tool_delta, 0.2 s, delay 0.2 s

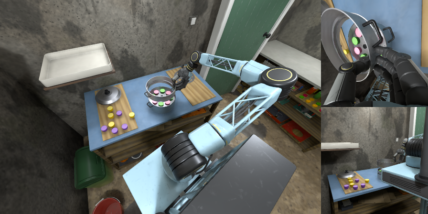R 126 722 772, -48 88 -6, 87 48 11, 2, tips 0 -13 175, 30 8 177, 0 12 178, -30 9 177. Camera 925, 0 80 61, 100 0 0

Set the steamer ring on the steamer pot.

R493504499501498498498t500511495i500495498m500492497r500496498
